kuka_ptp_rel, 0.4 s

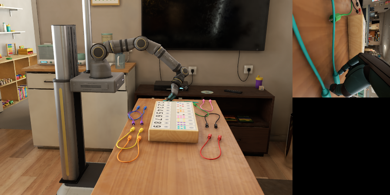R joints -5 72 -3 60 -37 84 89, 483 -88 14, -61 -9 -79, 14 -99 0, 16, tips 13 19 104, 13 59 105, 5 37 62. Torso joints 579. Base. Camera 526 -1656 465, -10 96 -26, 99 11 0

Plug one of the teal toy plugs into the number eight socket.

PTP_REL {A1 -0.05, A2 0.85, A3 -0.01, A4 -0.73, A5 0.07, A6 -0.06, A7 0.10}
GRIP(16.2)
